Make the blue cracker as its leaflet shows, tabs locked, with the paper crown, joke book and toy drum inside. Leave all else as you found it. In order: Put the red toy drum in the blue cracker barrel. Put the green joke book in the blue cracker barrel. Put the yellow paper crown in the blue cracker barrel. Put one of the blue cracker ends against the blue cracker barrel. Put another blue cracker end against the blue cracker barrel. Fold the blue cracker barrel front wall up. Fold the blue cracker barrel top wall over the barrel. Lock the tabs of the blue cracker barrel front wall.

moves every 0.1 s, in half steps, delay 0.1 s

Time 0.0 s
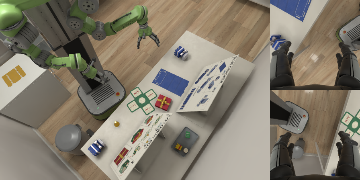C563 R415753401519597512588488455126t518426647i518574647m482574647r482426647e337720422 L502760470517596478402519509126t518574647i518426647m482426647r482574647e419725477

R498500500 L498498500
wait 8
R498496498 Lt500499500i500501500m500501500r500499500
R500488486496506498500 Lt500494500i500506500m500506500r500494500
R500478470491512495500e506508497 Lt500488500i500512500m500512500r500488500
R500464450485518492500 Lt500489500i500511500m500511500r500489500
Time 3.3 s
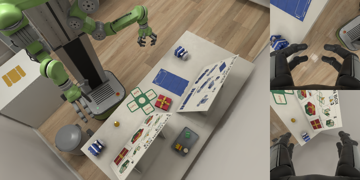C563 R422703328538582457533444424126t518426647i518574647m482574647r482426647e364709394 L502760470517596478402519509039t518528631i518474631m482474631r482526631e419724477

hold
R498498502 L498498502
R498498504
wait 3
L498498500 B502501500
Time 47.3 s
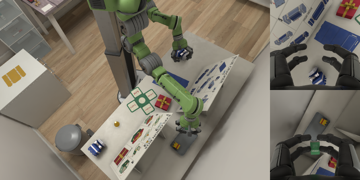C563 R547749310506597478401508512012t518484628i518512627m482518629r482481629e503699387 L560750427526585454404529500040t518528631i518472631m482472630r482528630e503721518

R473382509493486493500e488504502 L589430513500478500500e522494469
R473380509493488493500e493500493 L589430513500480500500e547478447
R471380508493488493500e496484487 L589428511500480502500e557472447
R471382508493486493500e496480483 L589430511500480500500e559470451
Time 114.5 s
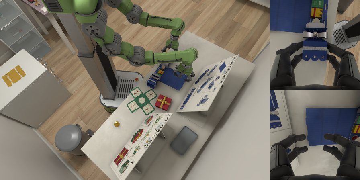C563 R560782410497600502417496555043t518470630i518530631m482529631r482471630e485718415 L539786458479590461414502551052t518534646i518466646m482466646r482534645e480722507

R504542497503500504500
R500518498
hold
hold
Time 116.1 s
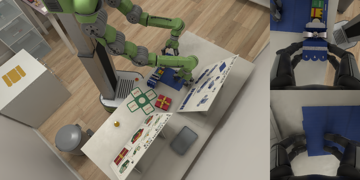C563 R559795410493600505418491556043t518470630i518530631m482530631r482468630e487718414 L539786458479590461414502551052t518534646i518466646m482466646r482534645e480722507

R489504505
R491502505t500501500r500504500
R492498503t500500501i500499500m500499500r500503500
R494494503t500502500i500495499m500495499r500506499
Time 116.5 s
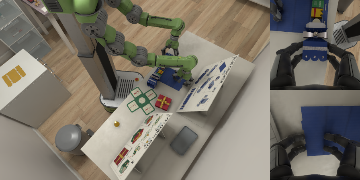C563 R558795411493600505418492556045t518469631i518530631m482530631r482467631e486718414 L539786458478590461414502552052t518534646i518466646m482466646r482534645e480722507

R496490503500500500500t500505499i500492498m500492498r500510497
R496486503t500506498i500492497m500491497r500512496
R494490503500500500500m500495498
Ri500497500m500497500r500510498
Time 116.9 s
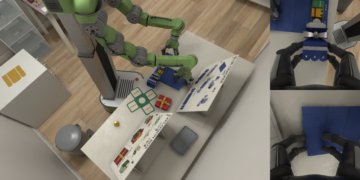C563 R558792410494600505418492557036t518471631i518523629m482523629r482468631e486719414 L539786458478590462415502552052t518534646i518466646m482466646r482534645e480722507

R493502505i500500501m500501501r500507499
Rt500501499i500502501m500502501r500505499
R493500505i500504501m500503501r500504499
R493492505498498498500t500500499m500503501r500503499
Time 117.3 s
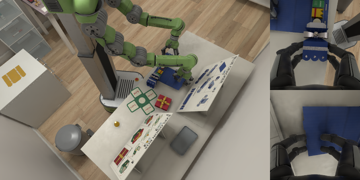C563 R558792410494600504418492557033t518472630i518521629m482522629r482470631e485719414 L539786458478590462415502552052t518535646i518467646m482466646r482534645e480722507

R493482505497498496500t500500501i500503501
R491470509495500493500
R487462510493500491500m500502501r500504500
R480458514491500489500
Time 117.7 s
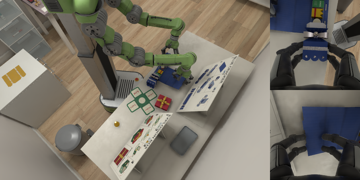C563 R557788411497600502418497557038t518471631i518525630m482524630r482468631e482721415 L539786458478590462415502552052t518535646i518466646m482466646r482534645e480722507

R476458517493500489500t500500499r500504499
R471460521495498491500i500501501r500504499
R471464521495498495500t500499500i500505501m500504500r500504499
R487476510t500499500
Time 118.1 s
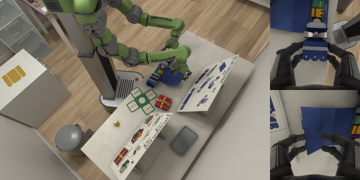C563 R553779414506600497418507557038t518471631i518525630m482526631r482466632e473724417 L539786458478590462415502552052t518535646i518466646m482466646r482534645e480722507

R502488500
Rr500500499
Rr500499500
Rr500499500
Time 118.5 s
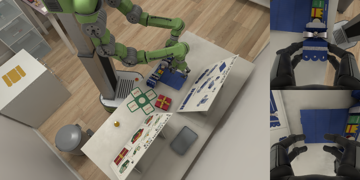C563 R552776415507600495418508556043t518470631i518530631m482530631r482471631e471724418 L539786458479590461414502552052t518534646i518466646m482466646r482534645e480722507

L498498500500500500500
hold
hold
hold
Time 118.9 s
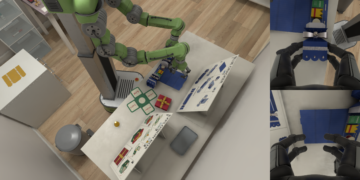C563 R552776415506600495418508556044t518470631i518530631m482530631r482470630e471724418 L539786458478590462414501552052t518534646i518466646m482466646r482534646e480722507

hold
R516508486505500507500
R536520472510500513500
R540536473510500513500
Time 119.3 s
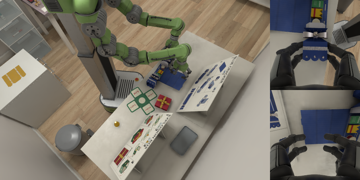C563 R554777413503600498418504556044t518470631i518530631m482530631r482470630e474723417 L539786458479590461414502552052t518534646i518466646m482466646r482534646e480722507

R531550478509500511500
R516554486507500509500
R507550495505500507500
R500530498
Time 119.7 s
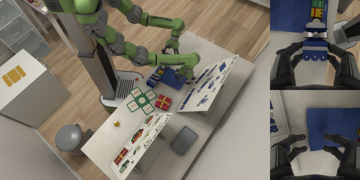C563 R560788409493600504418492556044t518470631i518530631m482530631r482470630e487717414 L540786458478590462414501552052t518534646i518466646m482466646r482534646e480722507

R498508500
hold
hold
R500510500502500500500
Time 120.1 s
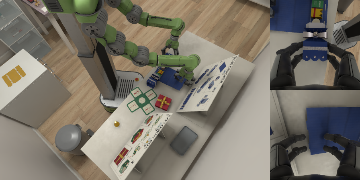C563 R560791409493600505418491556044t518470631i518530631m482530631r482470630e489717413 L539786458478590461414502552052t518534646i518466646m482466646r482534646e480722507

R500518500502500502500
R500518502502500502500
R498512502502500502500
R494504503
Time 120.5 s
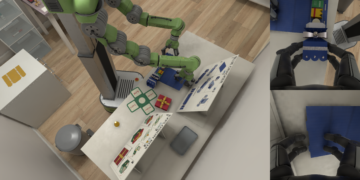C563 R561794409491599506418489556044t518470631i518530631m482530631r482470630e490716413 L539786458478590461414501552052t518534646i518466646m482466646r482534646e480722507

R489502505
R489500507
R489498507
R491494505
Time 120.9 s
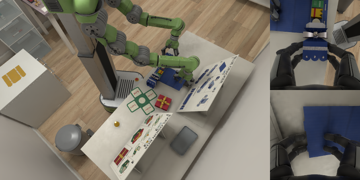C563 R559795410491599506418489556044t518470630i518530631m482530631r482469631e490716413 L539786458478590461414502552052t518534646i518466646m482466646r482534646e480722507

R491488505r500501500
R487478508r500502500
R483472510498498498500r500503500
R478466513497498496500r500505499
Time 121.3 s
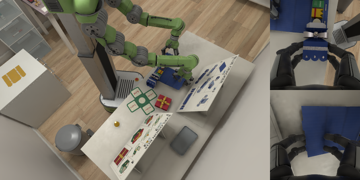C563 R558791411492599506418490556044t518469631i518530631m482530631r482466631e487718414 L539786458478590462415501552052t518535646i518467646m482466646r482534646e480722507

R476468515497500496500t500501500r500506499
R482480512498500498500r500507499 Lt501491499i499509499m499512498r499487499
Rr500508498
Rt500502499r500509498
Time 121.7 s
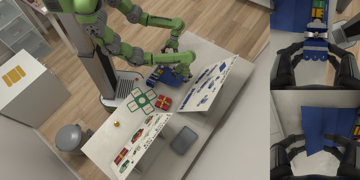C563 R555785412496600504418494556045t518469631i518530631m482530631r482465631e481721415 L539786458478590462415501553052t518535646i518467646m482467646r482535646e480722507

Rt500503499r500510498
R491500507r500510498 Li499508499m499511498r499486498
R482486514496500498500r500511498 Li499507499m499511498r499486498
R469468520493500491500r500511498 Li499507499m499511498r499486498
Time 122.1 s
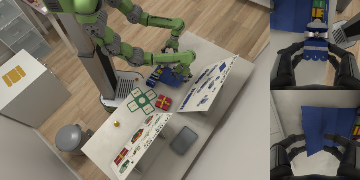C563 R555784413496600504418494556044t518470631i518530631m482530631r482467631e481721415 L539786458477590462415501553052t518536647i518468646m482467646r482535646e480722507

R454452526491498489500r500511498 Li499507499m499511498r499486498
R441442533491498489500r500511498 Li499507498m499511498r499486498
R435440536491498489500t500500501 Li499508498m499511498r499486498
R431444538493500491500t500499500
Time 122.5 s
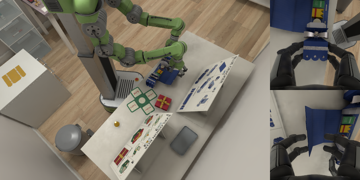C563 R545773418506600497417506556042t518471630i518530631m482530631r482475629e468725418 L539786458478590462415501552052t518535647i518467646m482467646r482535646e480722507

R424456541493500493500t500499500r500502500
R420470544495500493500t500499500r500500501
R416486546497500496500r500499501
R418498546496500498500r500495501 Li499510498m499512497r499487497
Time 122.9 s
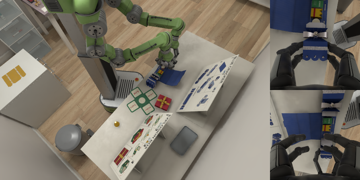C563 R529765427512599493418515556043t518470631i518530631m482530631r482476630e451727420 L539786458478590462415501552052t519534647i518466646m482466646r482534646e480722507

R424512547r500494501
R432524544
R441534537
R452538530
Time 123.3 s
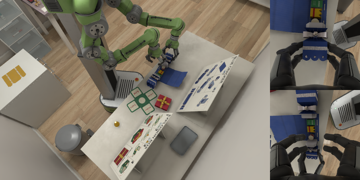C563 R514768437513599491418516556043t518470631i518530631m482530631r482471631e437728418 L539786458478590461414501552052t519534647i518466646m482466646r482534646e480722507

R463538524502500502500
R474532517504500502500
R485518510
hold
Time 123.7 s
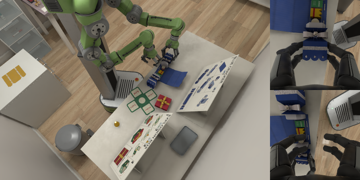C563 R507776441512599492418514556043t518470631i518530631m482530631r482471631e431730415 L539786458478590461414501552052t519534647i518466646m482466646r482534646e480722507

hold
hold
R520498486502500502500 L498502500
R544496473503498504500 L498504500
R568492460503498506500
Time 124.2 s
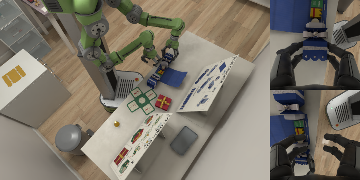C563 R508776441511599493418513556043t518470631i518530631m482530631r482471631e432730415 L539786458478590461414502552052t519534647i518466646m482466646r482534646e480722507

R585490450505498509500
R596492444505498509500
R598494442505498507500
R598498440505500507500
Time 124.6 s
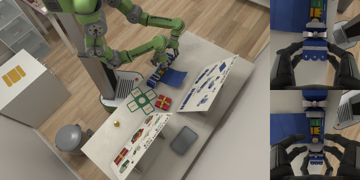C563 R525775430505600497417506555043t518470631i518530631m482530631r482471631e448729420 L539786458478590461414502552052t519534647i518466646m482466646r482534646e480722507

R598502440505500509500
R600504442505500509500
R596510446505500507500
R576524457503500504500
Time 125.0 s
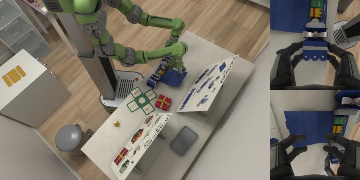C563 R547775417497600502416497555043t518470631i518530631m482530631r482471631e472723418 L539786458478590461414502552052t519534647i518466646m482466646r482534646e480722507

R550540472502500502500
R522552487
R498556502
R478536515
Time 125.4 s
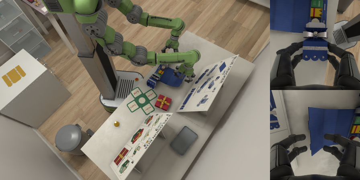C563 R559783410493600504416492554044t518470631i518530631m482530631r482471631e486717414 L539786458478590461414501552052t519534647i518466646m482466646r482534646e480722507

R465506524499500496500
R462472525495500489500
R463448524490500487500
R457432523490500487500
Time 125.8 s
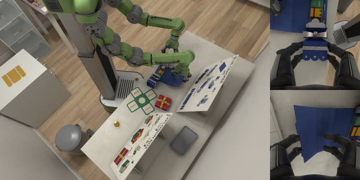C563 R553785414497600503416496554044t518470631i518530631m482530631r482470631e478722416 L539786458478590461414501552052t519534647i518466646m482466646r482534646e480722507

R450430526491500489500
R440436531493500491500
R431444536493500491500
R424458541495500493500
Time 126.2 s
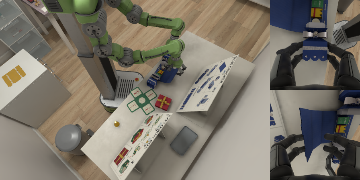C563 R543771419507600496416508554044t518470631i518530631m482530631r482470631e463726419 L539786458478590461414502552052t519534647i518466646m482466646r482534646e480722507

R420472544497500496500
R418490546496500498500
R420504546496500498500r500500499
R424518545
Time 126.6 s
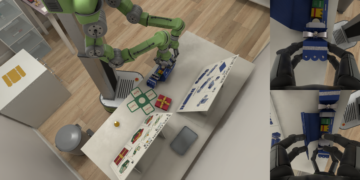C563 R527764428513599492417515554044t518470631i518530631m482530631r482470631e447727420 L539786458478590461414502552052t519534647i518466646m482466646r482534646e480722507

R432528540
R445534535
R456538529502500502500
R465538522
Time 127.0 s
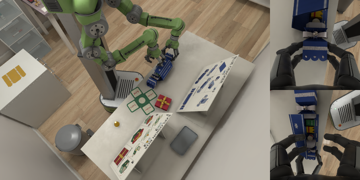C563 R513769437514599491417516554044t518469631i518530631m482530631r482470630e435729417 L539786458478590461414502552052t519534647i518466646m482466646r482534646e480722507

R474532517504500502500
R485518510r500500501
hold
R498498500
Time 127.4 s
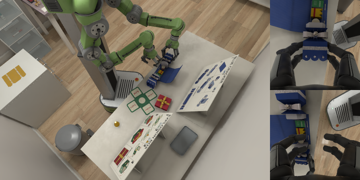C563 R507776441512599493417514554044t518470631i518530631m482530631r482470630e431730415 L539786458478590461414502552052t519534647i518466646m482466646r482534646e480722507

hold
hold
hold
R515484490500502502500t500496503i500505504m500506504r500495504
R531466480t500492509i500511512m500511512r500490512
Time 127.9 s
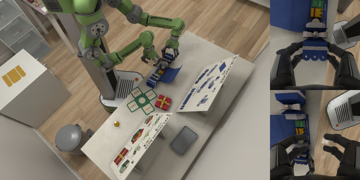C563 R507776441512599493417514554044t518470631i518530631m482530631r482469631e431730415 L539786458478590461414502552052t519534647i518466646m482466646r482534646e480722507

R548448468502502502500t500491511i500509511
R560438459502502502500i500506507
R571440452502502502500i500501502m500501502
R579450448500502502500t500498501
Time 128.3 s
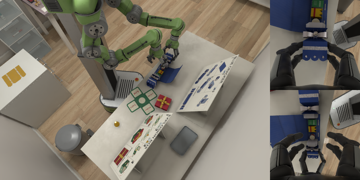C563 R519764433510599494418512556064t518460642i518541643m482541642r482459643e440728419 L539786458478590461414502552052t519534647i518466646m482466646r482534646e480722507

R588466443498502500500
R591480437t500499500
R593488433497500496500r500499500
R593494435
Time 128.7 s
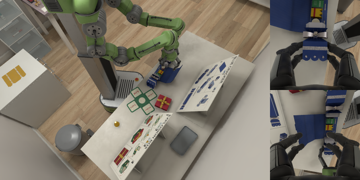C563 R538758420509599494418511556066t518459643i518541643m482541643r482460643e458723420 L539786458478590461414502552052t519534647i518466646m482466646r482534646e480722507

R588500439497500496500
R584506444
R573520451
R560534459500500498500
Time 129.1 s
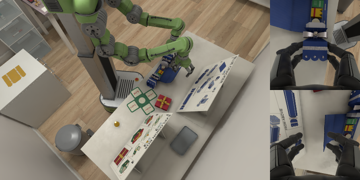C563 R557759407510599493418513556066t518459643i518541643m482541643r482459643e475719416 L539786458478590461414502552052t519534647i518466646m482466646r482534646e480722507

R535554476504500502500
R511568493505500505500
R493572505505500507500
R482566514507500509500
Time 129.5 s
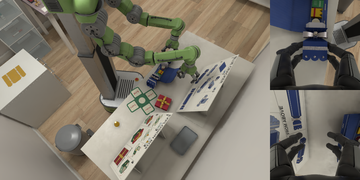C563 R563771402506600496418508556066t518459643i518541643m482541643r482459643e483718413 L539786458478590461414502552052t519534647i518466646m482466646r482534646e480722507

R473556521510502513500
R467546524512502516500
R460536527514500518500
R456522529512500516500 Lt500491498r500488499
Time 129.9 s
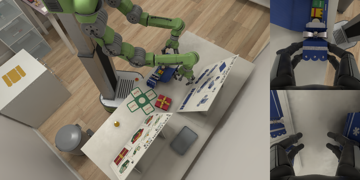C563 R557782406495600503418494557066t518459643i518541643m482541643r482459643e484719413 L539786458478590461414502552052t519534647i518466646m482466646r482534646e480722507

R456502529507500509500
R456486529
R458476529
R460474529
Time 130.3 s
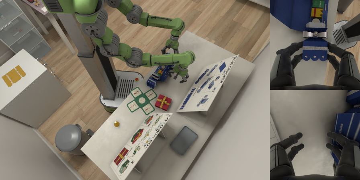C563 R548782413490599508419487557065t518459643i518541643m482541643r482459643e479721414 L539786458478590461414502552052t519534646i518466646m482466646r482534646e480722507

R460478529i500501500
R458482529
R456486529m500501500
R454488530498500498500
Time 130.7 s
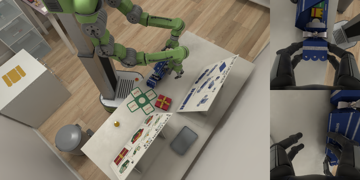C563 R540777419490599508419487557065t518459643i518540643m482540643r482459643e470724417 L539786458478590461414501552052t519534646i518466646m482466646r482534646e480722507

R454494532
R454498532498500498500i500502500
R458504529
R460510527m500502500
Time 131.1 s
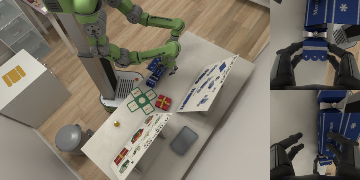C563 R530776425492600506418490557064t518459643i518540642m482540643r482459643e460726419 L539786458478590462415502552052t519534646i518466646m482466646r482534646e480722507

R465512524i500503500
R469510520m500502500
R480506512m500501500
hold
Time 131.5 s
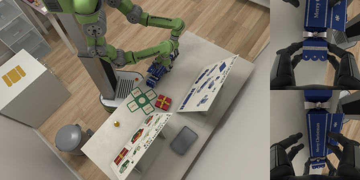C563 R523778430492599506418490557067t518459643i518542642m482542642r482459643e453728419 L539786458478590462415502552052t519534646i518466646m482466646r482534646e480722507

Ri500499500m500499500
hold
hold
hold
R494504503498500498500
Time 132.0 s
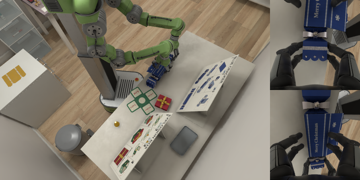C563 R523778430492599506418490557067t518459643i518542642m482541642r482459643e452728419 L539786458478590462414502552052t519534646i518466646m482466646r482534646e480722507

R489510507497500496500i500499500
R489514507491500489500m500499501 L500502500502500502500
R493512505488500482500 L500500500505500507500
R496510503486500480500 L502500498507500509500
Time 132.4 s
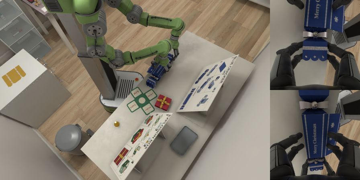C563 R522780431496600503418495557066t518459643i518541642m482541642r482459643e449729419 L539786458478590462414501552052t519534646i518466646m482466646r482534646e481722506

R496512501485500478500 L502498496507500509500
R496512501483500476500m500499500 L502498498505498509500m500512499
R496512501483500476500 L502498498505498507500
R498512500485500478500r500501500 L500498498503500504500
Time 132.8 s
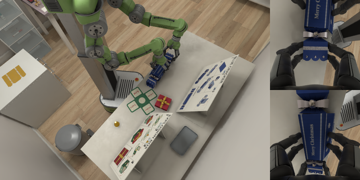C563 R521782431511599492419514557067t518458643i518541642m482542643r482458643e440731419 L540786458472590466415493551052t519535647i518466646m482466645r482534646e485720505

R498512500487500478500t500502500 L498500500
R498510500488500482500m500498500
R498508500490500485500t500503500r500503500 L498502502498500500500
R498506502492500487500i500499501r500503499 L496504501497500496500
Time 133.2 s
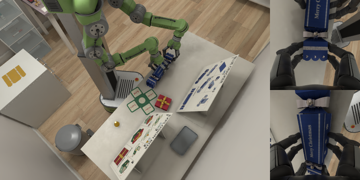C563 R522784431526595482422531554068t518457643i518541642m482542643r482457643e433732416 L540786457471590467415491551052t519534647i518466646m482466646r482534646e486719504

R496506501493500489500 L494504503493500491500r501487497
R496506501493500491500t500503499r500503499 L494504503493500489500
R498506502493500491500 L494506503493500491500
R498506500493500489500i500498500r500503500 L496504501495500495500
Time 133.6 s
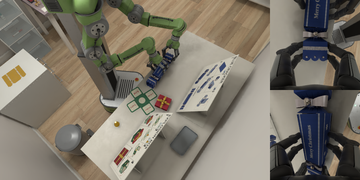C563 R522785431533591477425540552068t518458643i518542643m482541643r482458642e430732415 L540786458476590463414499552052t519534646i518466646m482466646r482534646e482721506

R498506500493500489500t500503500
R500506498491500489500 L498504500
R500506498490500487500i500498500m500497500r500503500
R498502500491500489500t500503500
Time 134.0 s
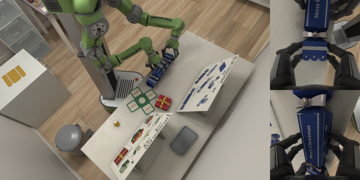C563 R522786431540588473428548550067t518459643i518542643m482542643r482459642e428732413 L539786458478590461414502552052t519534646i518465646m482465646r482533646e481722507

R498500502495500491500i500498500
hold
R498500500498500498500
Ri500498500
